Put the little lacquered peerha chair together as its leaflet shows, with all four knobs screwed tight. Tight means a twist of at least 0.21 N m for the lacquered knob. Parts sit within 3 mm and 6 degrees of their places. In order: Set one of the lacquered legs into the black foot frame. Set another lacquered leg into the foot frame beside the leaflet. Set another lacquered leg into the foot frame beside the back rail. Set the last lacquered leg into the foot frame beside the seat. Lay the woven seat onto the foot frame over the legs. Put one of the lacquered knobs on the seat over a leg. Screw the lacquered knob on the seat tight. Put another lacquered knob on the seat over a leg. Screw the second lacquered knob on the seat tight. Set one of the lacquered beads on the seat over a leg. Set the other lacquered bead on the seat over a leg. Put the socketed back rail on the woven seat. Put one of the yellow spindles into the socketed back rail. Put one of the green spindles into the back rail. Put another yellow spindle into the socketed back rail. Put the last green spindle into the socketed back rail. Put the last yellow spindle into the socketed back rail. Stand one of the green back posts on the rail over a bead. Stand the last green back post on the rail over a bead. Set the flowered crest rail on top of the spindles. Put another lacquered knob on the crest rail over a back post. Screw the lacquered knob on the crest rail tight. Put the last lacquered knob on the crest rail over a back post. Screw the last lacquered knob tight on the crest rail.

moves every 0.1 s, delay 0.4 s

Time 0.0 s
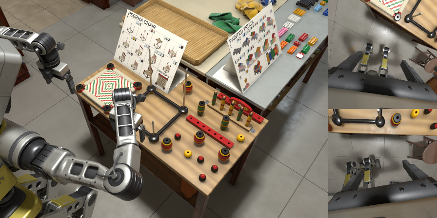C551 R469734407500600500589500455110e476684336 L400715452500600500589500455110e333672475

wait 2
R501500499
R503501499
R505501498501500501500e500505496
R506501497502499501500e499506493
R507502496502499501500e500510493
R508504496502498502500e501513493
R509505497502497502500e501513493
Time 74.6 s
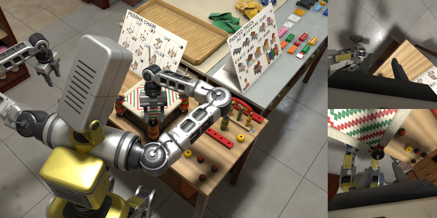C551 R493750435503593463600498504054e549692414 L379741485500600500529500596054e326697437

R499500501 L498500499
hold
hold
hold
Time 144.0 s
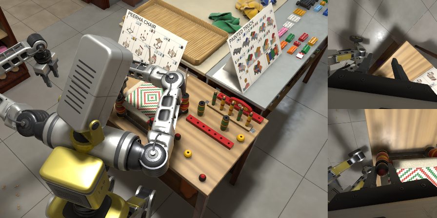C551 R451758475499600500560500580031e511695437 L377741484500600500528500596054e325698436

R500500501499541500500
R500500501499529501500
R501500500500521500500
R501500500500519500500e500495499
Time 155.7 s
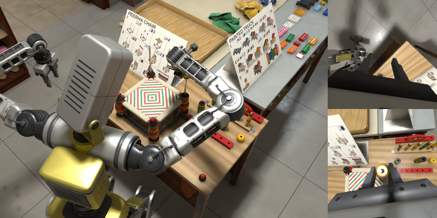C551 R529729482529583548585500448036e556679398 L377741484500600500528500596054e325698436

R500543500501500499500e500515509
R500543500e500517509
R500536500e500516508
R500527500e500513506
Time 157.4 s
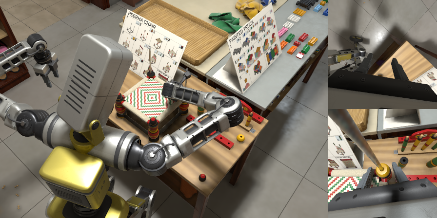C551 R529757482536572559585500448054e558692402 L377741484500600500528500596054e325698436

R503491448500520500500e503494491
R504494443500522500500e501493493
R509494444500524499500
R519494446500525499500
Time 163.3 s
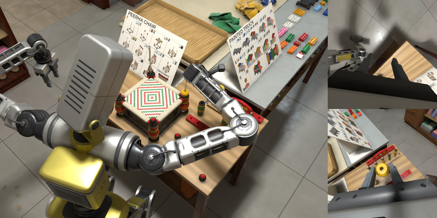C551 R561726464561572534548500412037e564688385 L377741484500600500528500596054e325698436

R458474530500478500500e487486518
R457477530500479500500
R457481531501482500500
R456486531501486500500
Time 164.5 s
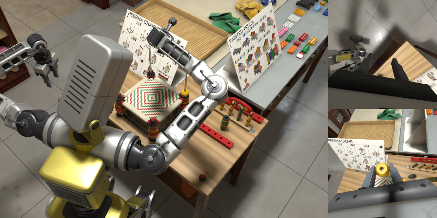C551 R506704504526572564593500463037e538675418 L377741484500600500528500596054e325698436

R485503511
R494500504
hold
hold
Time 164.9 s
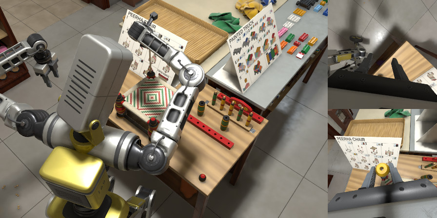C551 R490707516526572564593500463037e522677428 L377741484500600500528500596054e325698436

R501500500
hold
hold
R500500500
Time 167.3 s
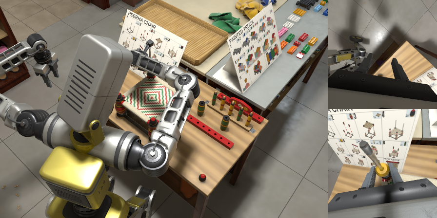C551 R488749518526572564593500463037e524697433 L377741484500600500528500596054e325698436

hold
hold
hold
R500500500500500500513
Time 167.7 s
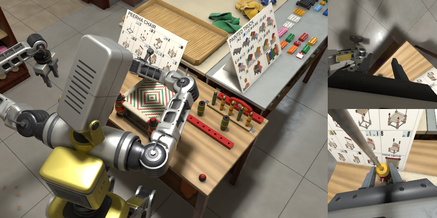C551 R488756518526572565593500463037e523699433 L377741484500600500528500596054e325698436

hold
hold
R501500500
R500494498
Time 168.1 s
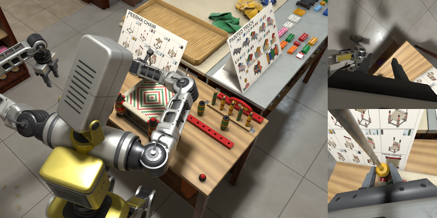C551 R487757518526572565593500463050e523700433 L377741484500600500528500596054e325698436

R498484495499499500500
R499474490497494501500
R503469484495488502500
R511475474493485502500
R517490462492484502500e542487471
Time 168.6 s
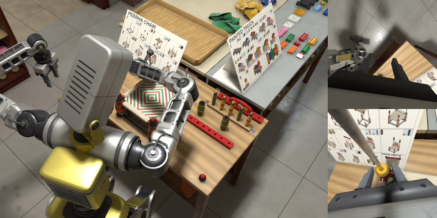C551 R487755518526572565593500463050e524698433 L377741484500600500528500596054e325698436

R521503454492484502500
R523509452492484501500
R525512453492484500500
R527512454492484500500
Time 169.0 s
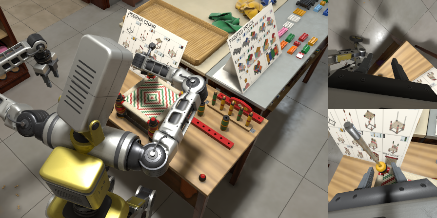C551 R490744509513577562598500480050e537691424 L377741484500600500528500596054e325698436

R531512456491485499500
R534512459491485499500e527503456
R538513463492484499500
R541512467492484498500
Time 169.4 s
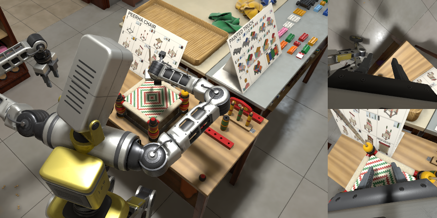C551 R500748489498584555600500504050e555693407 L377741484500600500528500596054e325698436

R544512471492484497500
R547511476492485497500
R549511478493485497500
R549512480493484496500
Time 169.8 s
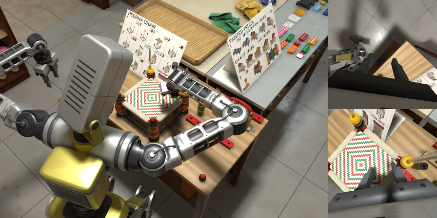C551 R515752472488589543596500526050e565696389 L377741484500600500528500596054e325698436

R547516481493483496500e503504485
R544523483493482495500e501502494
R534533487493483494500e500506503
R519542492494484494500e499510510
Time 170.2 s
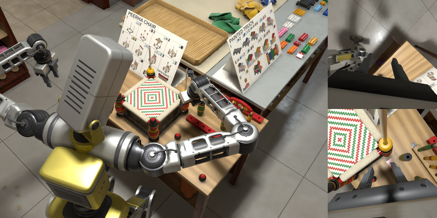C551 R535757462484594530588500547050e568700377 L377741484500600500528500596054e325698436

R507542496495487495500
R502533498497492496500
R499519500499496498500
R499508500
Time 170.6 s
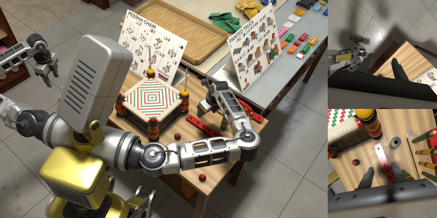C551 R551768455484597516574501567050e568702377 L377741484500600500528500596054e325698436

hold
hold
hold
hold
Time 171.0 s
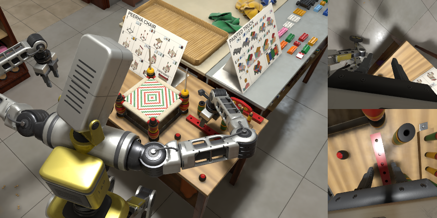C551 R551780454487599511566501575050e568705380 L377741484500600500528500596054e325698436

R499508501
R498517501
R498523501
R499523501
R499519501
R499513500
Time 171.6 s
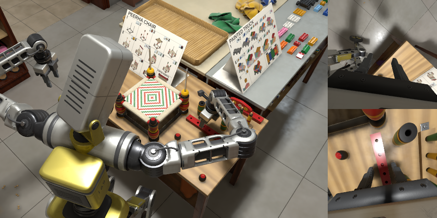C551 R551783455487598511566500575050e568706381 L377741484500600500528500596054e325698436

R499506500
hold
hold
R500500500500500500472
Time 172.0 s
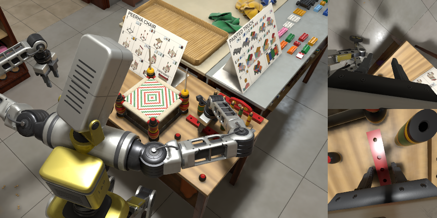C551 R551791455487599511566500575050e567709383 L377741484500600500528500596054e325698436

hold
hold
hold
R500498500
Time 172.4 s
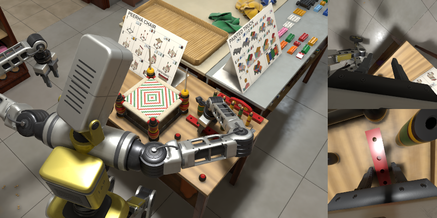C551 R551792455487599511566500575047e567709384 L377741484500600500528500596054e325698436

R500488500
R500474500e502488495
R500459500e503484491
R500450500e502482489
R500445500500500500500e502484489
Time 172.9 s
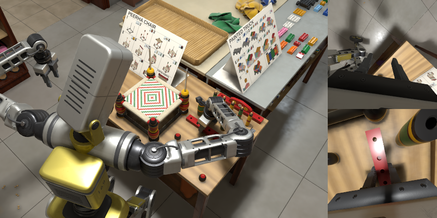C551 R551792455487599511566500575032e567709383 L377741484500600500528500596054e325698436

R497444500e501484491
R490446500e499482498
R481449500
R470455500
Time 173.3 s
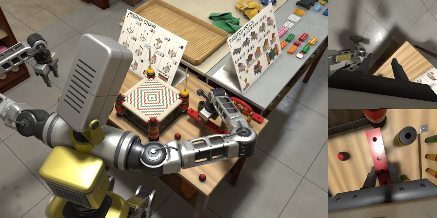C551 R551774455487598512566500575032e568702379 L377741484500600500528500596054e325698436

R461462500
R454470500
R451474500500500500500
R450474502e490482521
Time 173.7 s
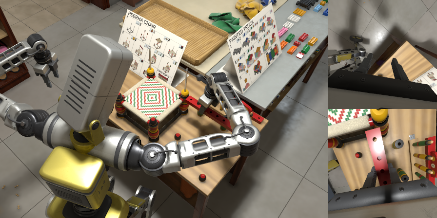C551 R545751455487598512566500575032e567695379 L377741484500600500528500596054e325698436

R452474506e486478526
R455472513
R459470521
R467469530
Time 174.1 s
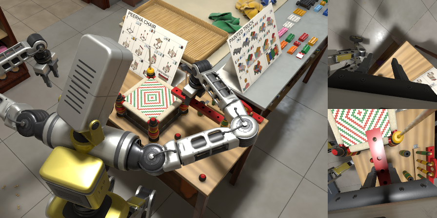C551 R525739455487598512566500575032e564689386 L377741484500600500528500596054e325698436

R475470538
R484472544
R490473547e466487533
R495475549e462489532
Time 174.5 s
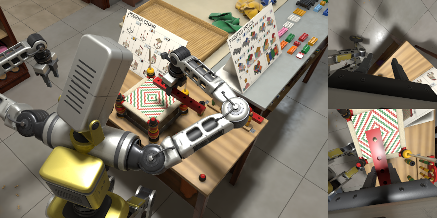C551 R507726462487599511566500575032e555680400 L377741484500600500528500596054e325698436

R499476550e458492531
R501482545
R501487538
R501492533
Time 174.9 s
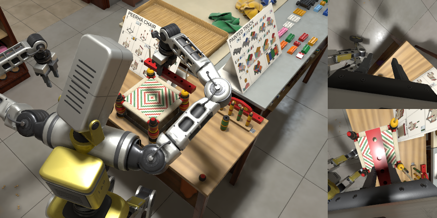C551 R501714481487599511566501575032e541675415 L377741484500600500528500596054e325698436

R501501524
R501509515
R502508507
R502503503
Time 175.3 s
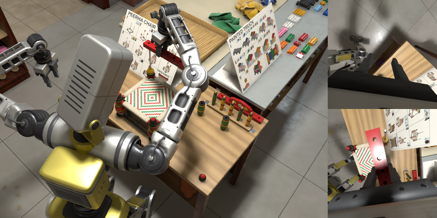C551 R500707498486598511566501575032e522675427 L377741484500600500528500596054e325698436

hold
hold
hold
R500508500
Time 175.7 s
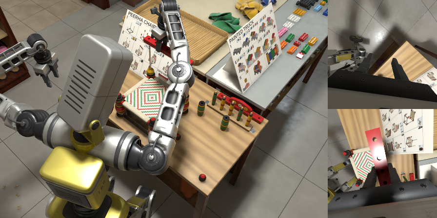C551 R500709504487598511566500575032e517677430 L377741484500600500528500596054e325698436

R500515500500501500500
R500516500
R500512500
R499509500
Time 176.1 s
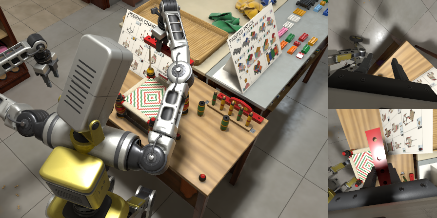C551 R500711504487598512566500575032e518677430 L377741484500600500528500596054e325698436

R500511500
R500521500e508506499
R501532500e511509500
R501539500
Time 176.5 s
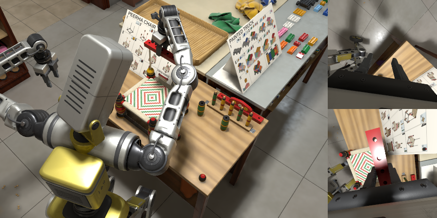C551 R500716504487598512567500574032e521680429 L377741484500600500528500596054e325698436

R500543500
R500545500
R500543500
R500534499
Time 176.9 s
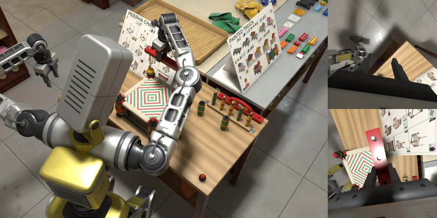C551 R500729504487598512567500574032e526684429 L377741484500600500528500596054e325698436

R500525499
R500517500
R500511500
R500505500e499499501
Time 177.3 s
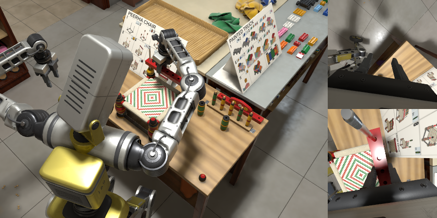C551 R500746504487598512567500574032e530693429 L377741484500600500528500596054e325698436

hold
hold
hold
R500501500500500500512
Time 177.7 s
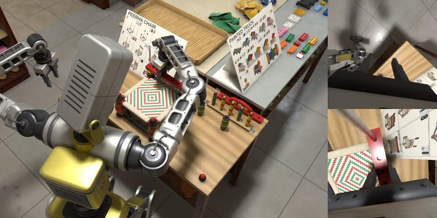C551 R500751504487598512567500574032e530695429 L377741484500600500528500596054e325698436

hold
hold
hold
R502493500
R504481499
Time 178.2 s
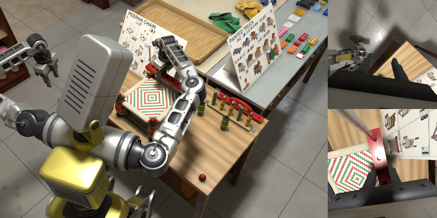C551 R500752504487598512567500574044e530695429 L377741484500600500528500596054e325698436

R508467497
R514456495
R523454493501500501500
R533460490e515481485
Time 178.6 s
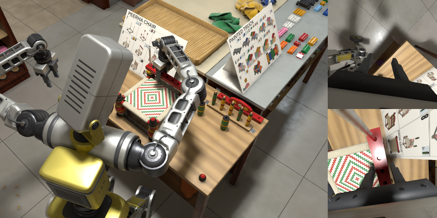C551 R501750504487598512567500574044e530693429 L377741484500600500528500596054e325698436

R543475487501500501500e521488482
R550493485501500501500e527499480
R553508484e528507480
R553514485500500501500e525509480
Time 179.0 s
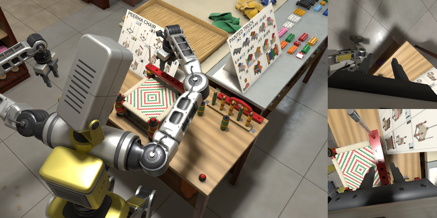C551 R508732502486598513567500574044e535686424 L377741484500600500528500596054e325698436

R552517485501500502500e524511480
R552518484e521511483
R552519484
R551520485501500500500
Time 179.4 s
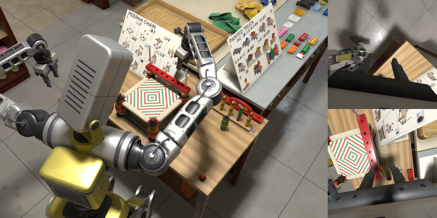C551 R530730496485598514567500574044e546687416 L377741484500600500528500596054e325698436

R550523486501500501500
R548528486501500501500
R542534488
R537539489501500501500
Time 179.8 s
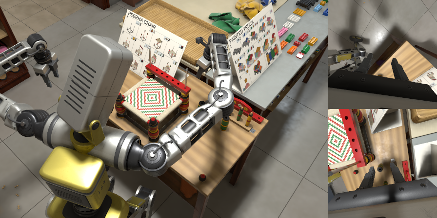C551 R552738489483597515567500574044e554692409 L377741484500600500528500596054e325698436

R528537492
R518530495
R508519498
R503508499
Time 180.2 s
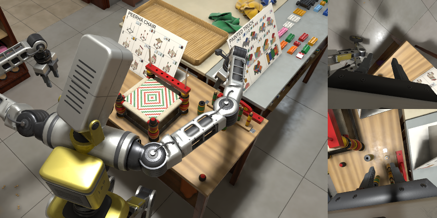C551 R571751483481597516567500575044e556701407 L377741484500600500528500596054e325698436

hold
hold
R500500500
hold
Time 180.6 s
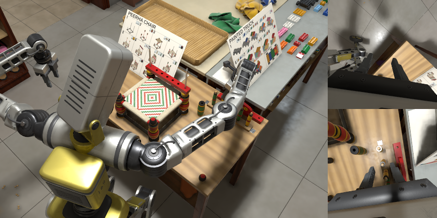C551 R578762481481597517566501575044e556705408 L377741484500600500528500596054e325698436

R501500498e501496498 Le500500500 B500500502
R502500497 L498500499 B500500504
R503499497 L496500498500499500500 B500500507
R504500496500501500500 L495500497 B500500510
R505500493500502500500 L495500497500499500500 B500500513
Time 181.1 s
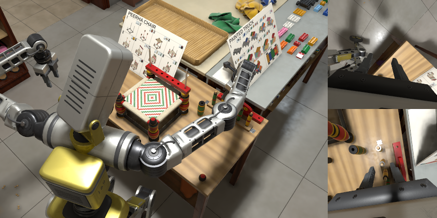C551 R578762481481597517567500575044e556705407 L377741484500600500528500596054e324698436

R507500491500502500500 L495500497500498500500 B500500516
R509500489500502500500 L496500497 B500500518
R511500486500503500500 L496500498500499500500 B500500520
R513500483500504500500 L496500498500499500500 B500500521
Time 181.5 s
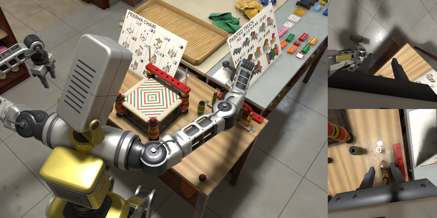C551 R576762483481597516565500576044e556704409 L373741482500600500524500597054e322699431

R515500482500504500500 L497500498 B500500522
R516500481500504500500 L498500498 B500500523
R517500480500504500500 L498500499 B500500523
R517500478500504500500 B500500523
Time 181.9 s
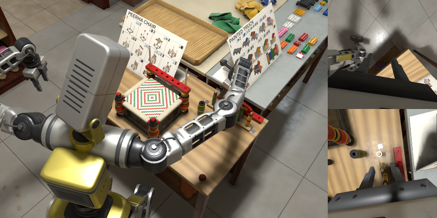C551 R574762485480597516564500577044e558704409 L365741477500600500517500599054e318701422

R518500478500504500500 L500500500500499500500 B500500523
R518500479500505500500 B500500522
R517500479500505500500 L501500500500500500500 B500500520
R516500480500504500500 L502500501500501500500 B500500518
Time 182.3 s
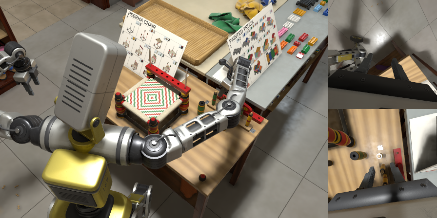C551 R574762486480597516564500577044e561704409 L357741471500600500510500600054e314701413

R516500481500504500500e507496483 L502500502 B500500517
R515500483500504500500 L502500503500501500500 B500500515
R512500484500503501500 L503500503 B500500512
R511500486500502501500 L504500503500501500500 B500500509
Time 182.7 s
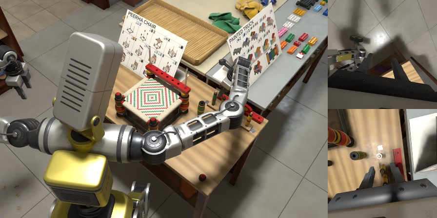C551 R574762485481597516564500577044e563704408 L351741465500600500503500600054e312701406

R510500488500502500500 L504500504500501500500 B500500506
R508500490500502500500 L504500504500501500500
R506500493500502500500 L505500504500502500500
R504501494 L504500504
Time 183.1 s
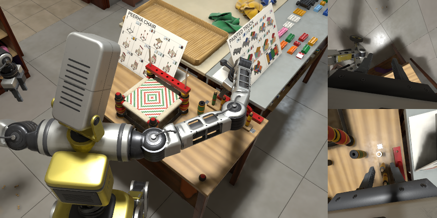C551 R575762484480597517565500576044e564703406 L348741463500600500500500600054e311700403

R502500497 L502500503
R502500498 L501500501
hold
hold
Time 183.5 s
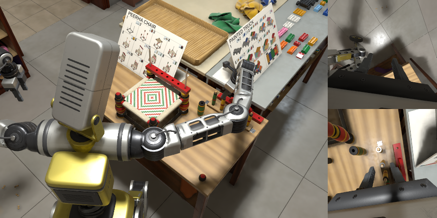C551 R578762481481597517566500575044e565703403 L350741464500600500502500600054e312698404

hold
R498511502500500500490
R496523503
R496530504
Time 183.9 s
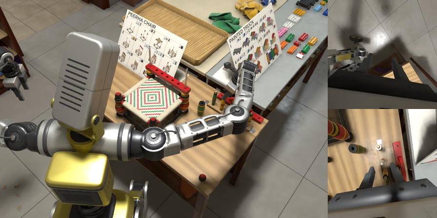C551 R578762480481597517566500575044e565704403 L350741465500600500502500600054e312698405

R497530503
R497524502
R498516501
R500507501
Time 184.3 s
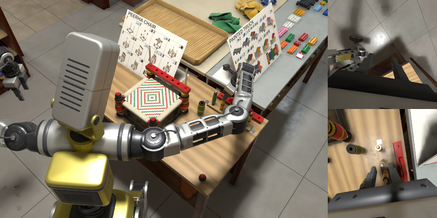C551 R577768481481597517566500575034e565706404 L350741465500600500502500600054e312698405

R500503500
hold
hold
R500499500500500500466
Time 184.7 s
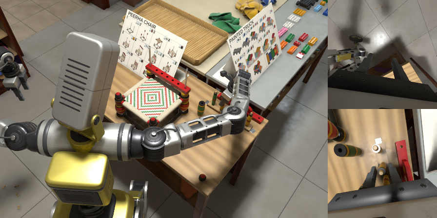C551 R576777482481597517566500575034e564708406 L350741465500600500502500600054e312698405

hold
hold
hold
R500498500
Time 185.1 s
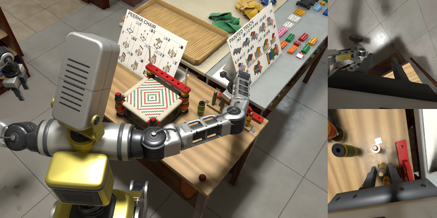C551 R576777482481597517566500575034e564708406 L350741465500600500502500600054e312698405

R500488501
R498476501
R494462502
R490452503
